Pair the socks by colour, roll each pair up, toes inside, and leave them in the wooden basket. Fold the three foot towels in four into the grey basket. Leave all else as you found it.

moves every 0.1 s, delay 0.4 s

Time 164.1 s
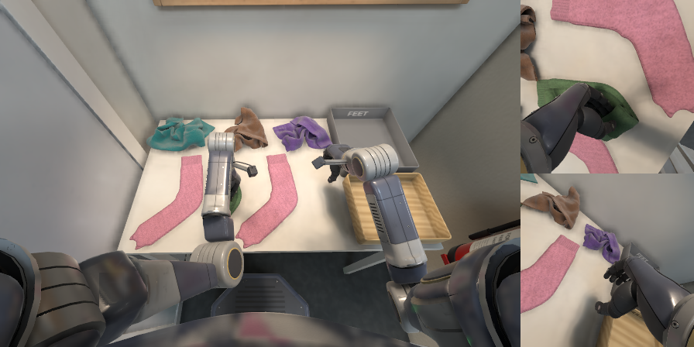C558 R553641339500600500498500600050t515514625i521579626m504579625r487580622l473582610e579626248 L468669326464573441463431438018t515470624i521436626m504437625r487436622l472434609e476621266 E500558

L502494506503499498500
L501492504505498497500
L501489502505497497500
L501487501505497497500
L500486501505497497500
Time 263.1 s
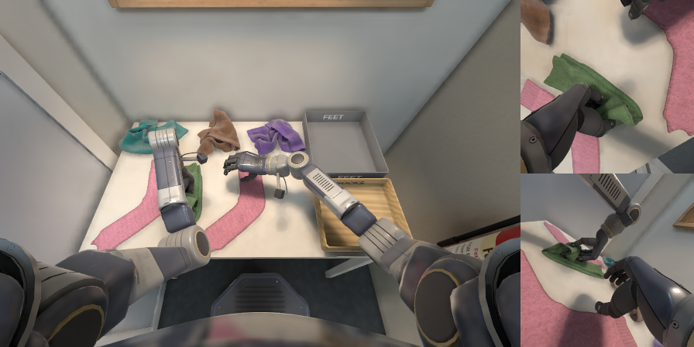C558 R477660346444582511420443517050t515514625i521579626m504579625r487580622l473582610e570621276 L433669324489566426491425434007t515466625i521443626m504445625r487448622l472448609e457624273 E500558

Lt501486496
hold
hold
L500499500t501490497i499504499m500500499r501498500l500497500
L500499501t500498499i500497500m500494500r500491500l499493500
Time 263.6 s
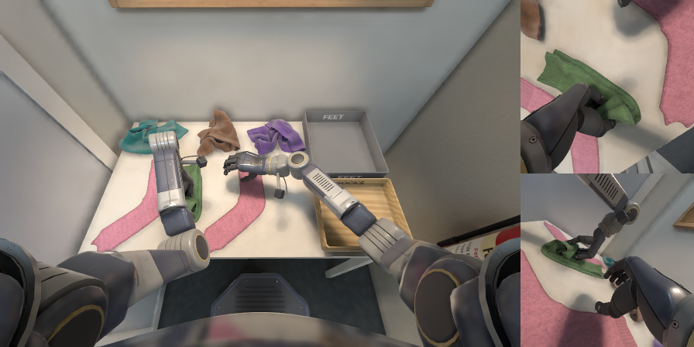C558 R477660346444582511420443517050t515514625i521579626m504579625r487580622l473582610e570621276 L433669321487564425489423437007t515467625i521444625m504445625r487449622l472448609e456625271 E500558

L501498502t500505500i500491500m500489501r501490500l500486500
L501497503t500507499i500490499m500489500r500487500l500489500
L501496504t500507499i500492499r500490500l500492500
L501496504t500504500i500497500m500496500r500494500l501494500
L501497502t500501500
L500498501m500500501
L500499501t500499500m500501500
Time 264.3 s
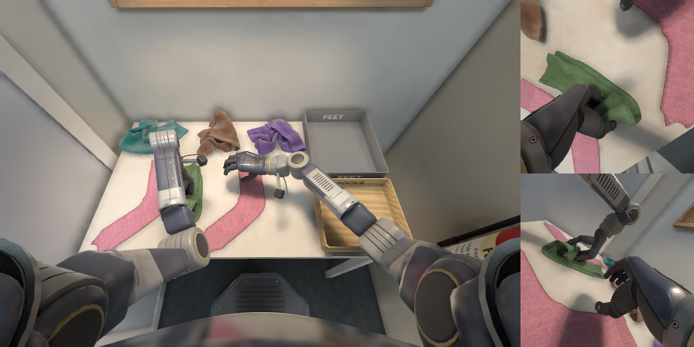C558 R477660346444582511420443517050t515514625i521579626m504579625r487580622l473582610e570621276 L433668322487564424489423437020t515471624i521435625m504435625r487438622l472436609e457624273 E500558

hold
hold
hold
hold
hold
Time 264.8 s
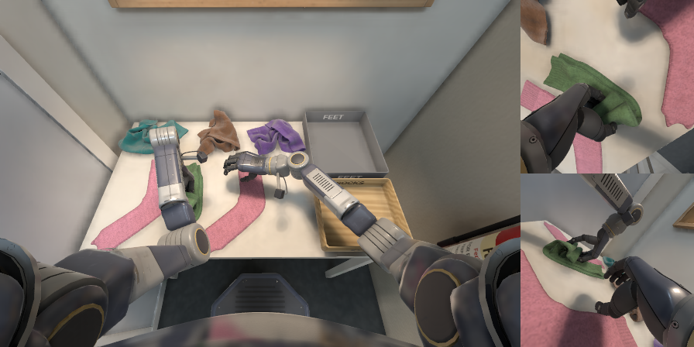C558 R477660346444582511420443517050t515514625i521579626m504579625r487580622l473582610e570621276 L433667324487564424489423437027t515474624i521432625m504432626r487432622l473430609e457624274 E500558

L501499501
L501500504
L501500507
L501500508
L502500509
L502501510
L501501510
L501500509
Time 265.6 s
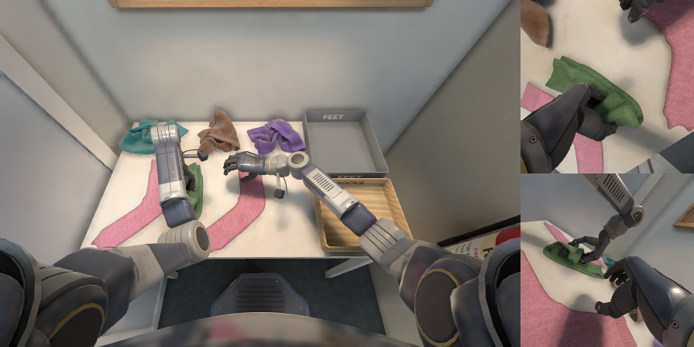C558 R477660346444582511420443517050t515514625i521579626m504579625r487580622l473582610e570621276 L433667326487564424489423437026t515474624i521432625m504433625r487432622l473430609e457623276 E500558

L502500507m500499500e503494509
L501500505
L501500502
hold
Lm500498501
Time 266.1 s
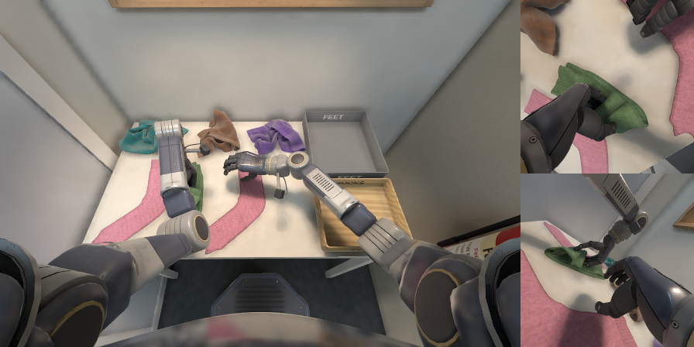C558 R477660346444582511420443517050t515514625i521579626m504579625r487580622l473582610e570621276 L434668331487564424489423437026t515474624i521432625m504433625r487432622l473430609e456620281 E500558

hold
L500499499t500505500i500496500m500493501r500496500l500495500
L500497500503500500500t500513500i500487500m500483500r500489500l500489500
L500494500506500499500t500516500i500484500m500478499r500485500l500485500
L500492500508500498500m500479499r500488500
L500490500509500498500m500484499l500494500
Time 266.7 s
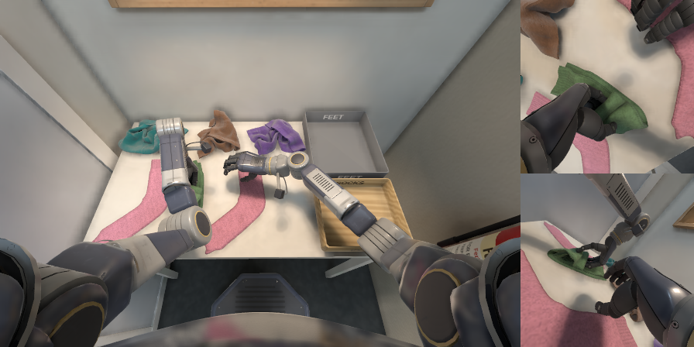C558 R477660346444582511420443517050t515514625i521579626m504579625r487580622l473582610e570621276 L434668333487564425489423437026t515474624i521432625m504433625r487432622l473430609e457619283 E500558

L500489499511501498500
L500489498512501498500m500501500l500499500
L500488497513501498500m500508501
L500488497513501497500m500509501
L500490498513501497500
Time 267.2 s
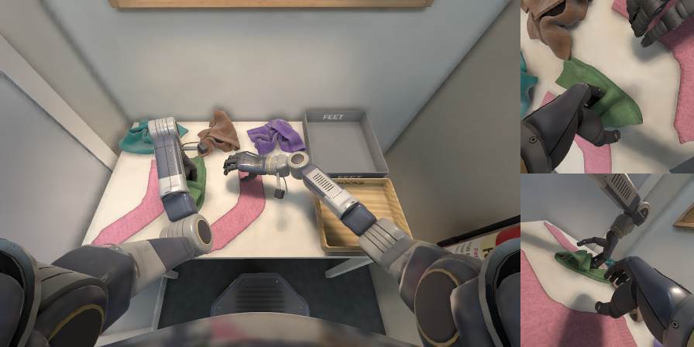C558 R477660346444582511420443517050t515514625i521579626m504579625r487580622l473582610e570621276 L434665334489573433488432428063t515490624i521416625m504409625r487416622l472414609e458621279 E500558

L500492498512501497500
L500493497512501497500m500501500
L500493496513501497500
L499494495513502497500
L498495493512502497500
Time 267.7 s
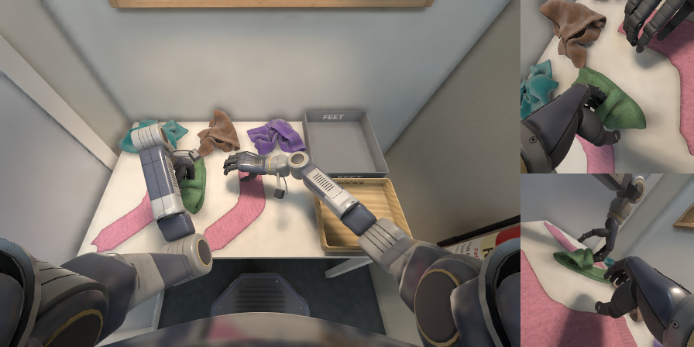C558 R477660346444582511420443517050t515514625i521579626m504579625r487580622l473582610e570621276 L434659334491589455483454413061t515491624i521416625m504415625r487415622l472413610e458626269 E500558

L499495491512501497500
L499495489513501497500
L498496487513501497500
L497497486512501497500
L497498486511501497500
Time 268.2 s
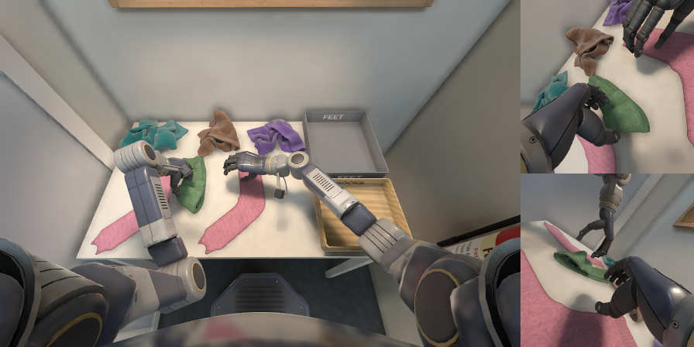C558 R477660346444582511420443517050t515514625i521579626m504579625r487580622l473582610e570621276 L434656333495597478478477405060t515491624i521416625m504415625r487415622l472413610e455630257 E500558

L498498487511501497500
L499499489509501498500
L499499491506501499500
L499500495503501499500
L500500498
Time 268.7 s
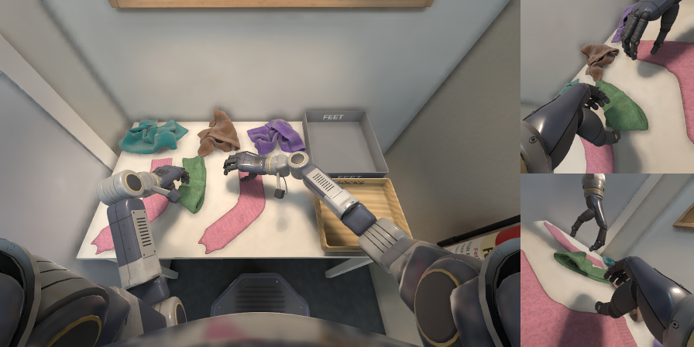C558 R477660346444582511420443517050t515514625i521579626m504579625r487580622l473582610e570621277 L433655327500600501476501403060t515491624i521416625m504415625r487415622l472413610e449632237 E500558

hold
hold
L502500502501498500500t500495500i500504500m500504500r500504500l500503500
L503501505502497500500i500505500m500505500r500505500l500504500
L504503508502496500500t500498500i500501500m500501500l500504500
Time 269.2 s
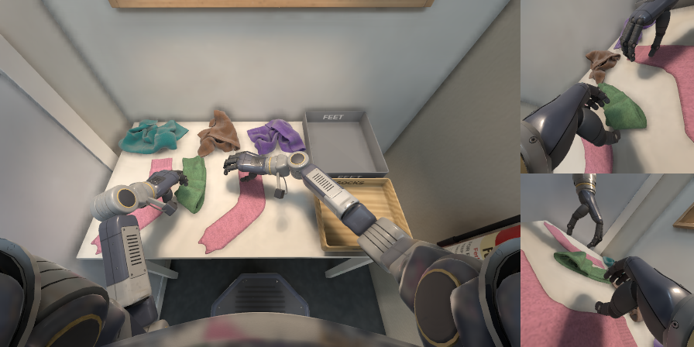C558 R477660346444582511420443517050t515514625i521579626m504579625r487580622l473582610e570621277 L433655325502600509474509404060t515491624i521416625m504415625r487415622l472413610e445630227 E500558

L505505511503494499500t500493500i500503500m500501500
L505507511503493499500t500498500i500501500
L505507509503493500500t500495500i500504500m500503500
L503508506504493500500t500502500i500501500m500502500
L502509503504494499500i500499500m500501500
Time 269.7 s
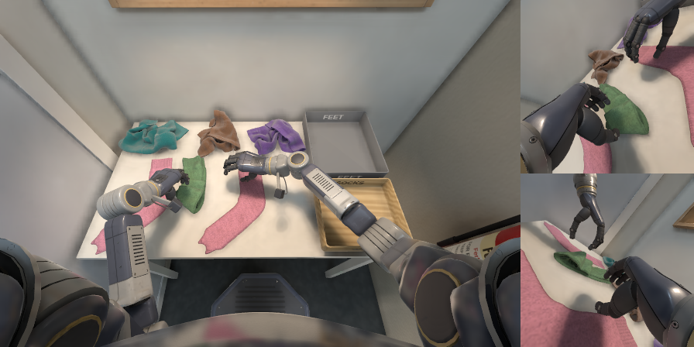C558 R477660346444582511420443517050t515514625i521579626m504579625r487580622l473582610e570621277 L434656328502599511480511403053t515487624i521419625m504419625r487420622l472418610e445630226 E500558

L501511500i500499500
L500512500
L501512500
L501512499
L500510498
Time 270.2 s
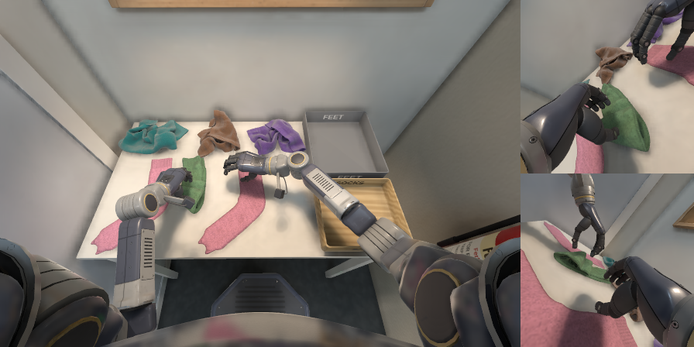C558 R477660346444582511420443517050t515514625i521579626m504579625r487580622l473582610e570621277 L436660332502599517491517402048t515484624i521421625m504421625r487420622l472418610e443629223 E500558

L500507499
L500503499
hold
hold
Lt500495500i500505500m500505500r500505500l500503500
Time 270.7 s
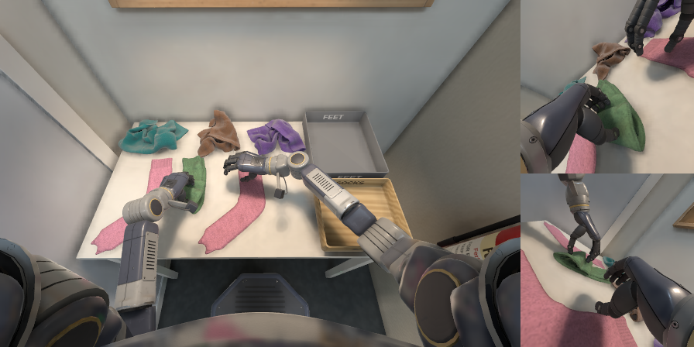C558 R477660346444582511420443517050t515514625i521579626m504579625r487580622l473582610e570621277 L436667332502598517492517402049t515485624i521421625m504421625r487420622l472418610e442629222 E500558

hold
Lt500495500i500505500m500505500r500506500l500503500
Lt500496500i500505500m500505500r500506500l500503500
Lt500496500i500505500m500505500r500506500l500503500
Lt500496500i500505500m500505500r500506500l500503500
Lt500496500i500506500m500505500r500506500l500504500
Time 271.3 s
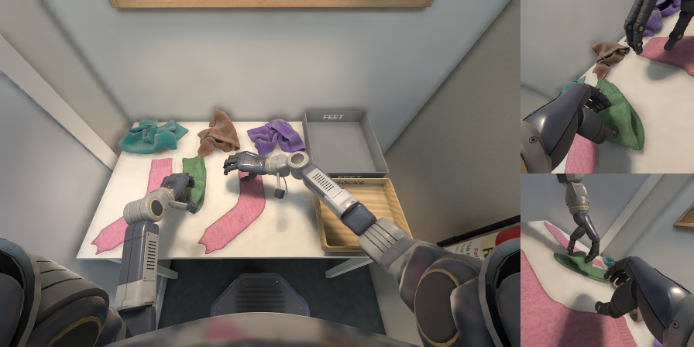C558 R477660346444582511420443517050t515514625i521579626m504579625r487580622l473582610e570621277 L436668332502598517492517402041t515481624i521425626m504425625r487424622l472421610e442629222 E500558

Lt500496500i500506500m500505500r500506500
Lt500496500i500506500m500505500r500506500l500504500
Lt500496500i500506500m500505500r500506500l500504500
Lt500495500i500506500m500505500r500506499l500504500
Lt500495500i500506500m500505500r500506499l500505500
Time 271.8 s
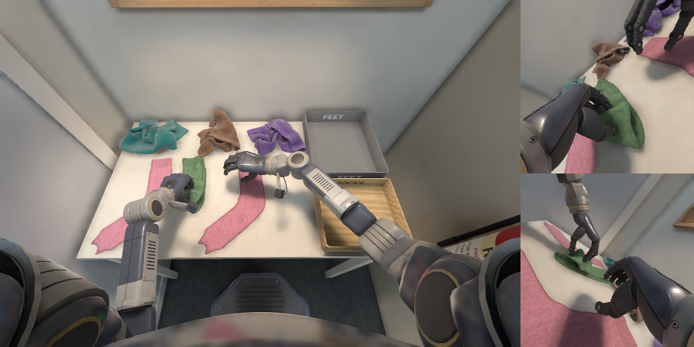C558 R477660346444582511420443517050t515514625i521579626m504579625r487580622l473582610e570621277 L436668332502598517492517402028t515476624i521433626m504433625r487434622l472426610e442629222 E500558

Lt500495500i500506500m500505500r500506500l500505500
Lt500495500i500507500m500505500r500505500l500506500
Lt499495500i500507500m500505500r500505500l500506500
Lt499494500i500508499m500506500r500506500l500506500
Lt500493500i500507498m500506500r500505500l501506500
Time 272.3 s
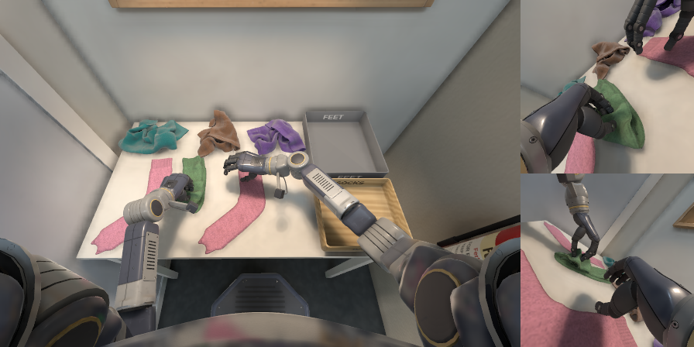C558 R477660346444582511420443517050t515514625i521579626m504579625r487580622l473582610e570621277 L436668332502598517492517402015t515471625i521441626m504440625r487442621l472431610e442629222 E500558

Lt500492499m500506499r500504500l501506500
Lt500494498i499502499m500503498l500508499
Lt500488497i499506498m500504498l500508499
Lt501483495i499508497m500505498
Lt501481494i499509497
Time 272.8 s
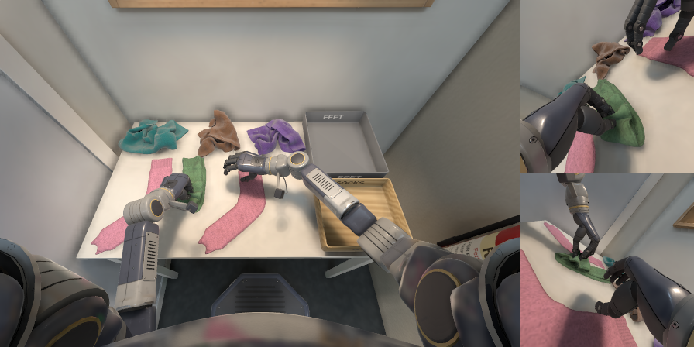C558 R477660346444582511420443517050t515514625i521579626m504579625r487580622l473582610e570621277 L436667332502598517492517402004t515467626i522449626m504447626r487451622l472441610e442629222 E500558

hold
Lm501505497
hold
hold
hold
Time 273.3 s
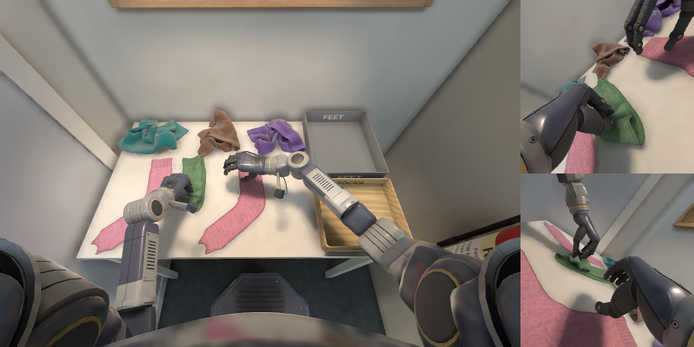C558 R477660346444582511420443517050t515514625i521579626m504579625r487580622l473582610e570621277 L436667332502598517492517402002t515466626i522450626m504448626r487452622l472451609e442629222 E500558

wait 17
L500497499498499500500
L500494498495499501500
L500491497493499501500
L500488497491499501500
L499487497489499501500
L499487497488498501500
L500488497487498501500
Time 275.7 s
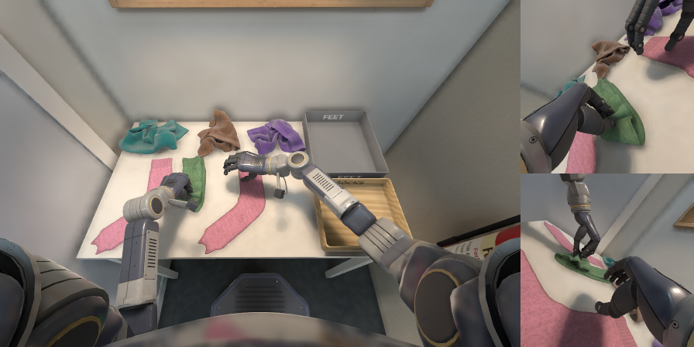C558 R477660346444582511420443517050t515514625i521579626m504579625r487580622l473582610e570621277 L436666332501599514492514401002t515466626i521450626m504449626r487452622l472451609e443629223 E500558

L500489498488499500500
L500489499488499500500
L501489499488498501500
L501490499488498501500
L500491499488498500500
